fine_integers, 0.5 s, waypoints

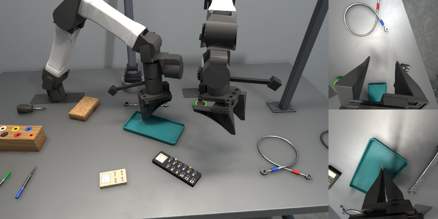R 237 41 27, 13 5 -99, -95 -27 -14, 4. L 408 292 133, 18 19 -96, 78 -62 2, 68. Camera 868 60 548, -79 6 -61, 8 100 0
23650,4111,2651,-24163,18189,-1117,359,40776,29236,13261,-27197,-13130,-3768,6841

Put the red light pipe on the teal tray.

23666,4050,2083,-24163,18189,-1117,0,40776,29240,13261,-27197,-13131,-3768,6838
